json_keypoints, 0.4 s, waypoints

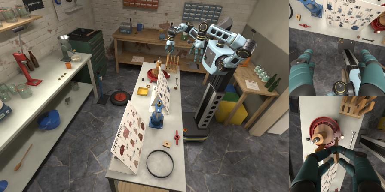R 463 -211 352, 0 -1 -100, -100 1 0, 0, tips 19 -7 129, 19 6 129, -19 11 130, -19 -12 130. L 368 259 534, 0 0 -100, 0 -100 0, 112, tips 19 66 131, 19 -66 131, -19 -66 131, -19 66 131. Base. Camera 822 1283 1022, -6 -75 -66, -100 4 6
{"right": {"points": [463.8, -210.0, 472.2, 473.4, -211.0, 352.2, 453.4, -210.9, 352.3], "thumb": [18.7, -6.9, 128.7], "index": [18.6, 5.7, 128.8], "middle": [-18.6, 10.9, 130.3], "ring": [-18.6, -12.4, 130.4]}, "left": {"points": [368.1, 258.4, 653.7, 368.0, 192.7, 533.6, 368.1, 324.4, 533.8], "thumb": [18.6, 66.1, 131.1], "index": [18.6, -66.1, 131.0], "middle": [-18.6, -66.1, 131.0], "ring": [-18.6, 66.1, 131.0]}, "base": [0.0, 0.0, 0.000]}

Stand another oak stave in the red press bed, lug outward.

{"right": {"points": [491.3, -153.5, 515.3, 497.1, -162.7, 395.4, 484.8, -146.9, 395.3], "thumb": [18.4, -3.6, 127.0], "index": [18.6, -1.8, 125.1], "middle": [-18.6, 0.0, 125.4], "ring": [-18.6, -0.5, 124.9]}, "left": {"points": [368.2, 258.3, 653.7, 367.9, 192.3, 533.9, 368.0, 324.0, 533.6], "ring": [-18.6, 66.2, 131.0]}, "base": [0.0, -0.3, 0.000]}
